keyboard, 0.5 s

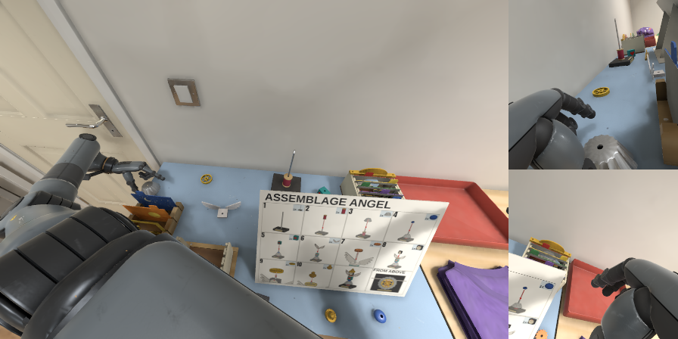R 438 268 81, 0 100 0, 48 0 88, 96, tips 17 -13 122, 29 106 123, 6 107 125, -18 107 121. L -434 573 413, 44 86 -27, -84 28 -47, 71, tips 17 13 122, 29 -105 124, 6 -44 75, -13 -40 67. Base. Head 29 49. Camera 598, 0 76 65, 100 0 0

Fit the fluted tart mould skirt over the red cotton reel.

L> d4 f11 w1
